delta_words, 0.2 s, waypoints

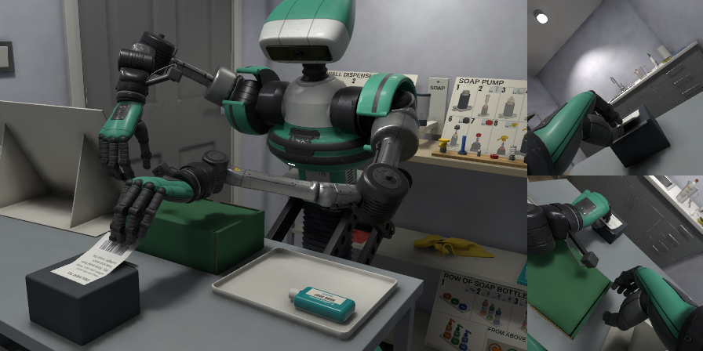R -253 259 1028, 18 97 17, -37 22 -90, 45, tips 15 17 125, 21 77 125, 4 77 125, -12 77 122, -27 79 109. L -219 300 764, -39 70 -60, 39 71 59, 3, tips 15 -35 124, 21 -52 126, 4 -54 125, -13 -50 121, -28 -52 110. Base. Camera 408, 0 25 97, 100 -2 0

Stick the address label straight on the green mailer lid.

R right 0t500499500i500499500m500500500r500500500l500500500 L left 2 up 35 near 2 tipaway 0 close 3t501489496i500503497m500503498r500501500l500501500 B500500500
